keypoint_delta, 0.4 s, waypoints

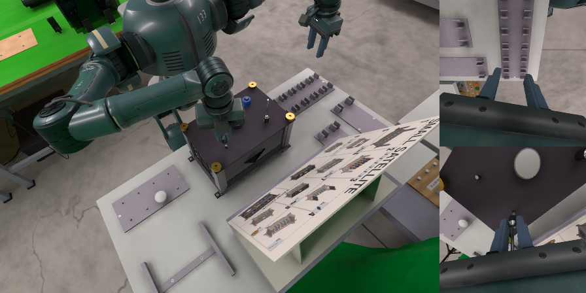R -48 529 362, -1 100 0, 100 1 9, 15. L 257 526 686, 0 100 0, -38 0 93, 42. Base. Camera 763, -9 84 53, 99 11 0

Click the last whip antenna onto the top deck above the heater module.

R502510500515500502485499500 L500500500
